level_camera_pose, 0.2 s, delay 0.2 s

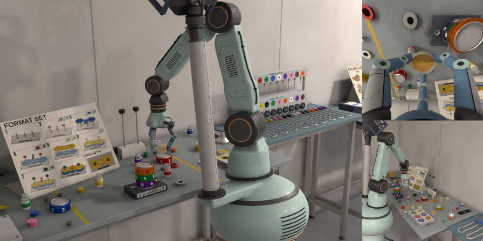R -95 553 1568, 0 100 1, -100 0 -8, 49, tips 0 -32 146, 28 16 146, -28 16 146. Base. Camera 1539, -1 27 96, 100 2 0
R476638642500600501400500492049t500500500i500500500m500500500 B500500500

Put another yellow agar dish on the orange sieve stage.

R466635622500600499400500491034t500508498i489495497m510494497
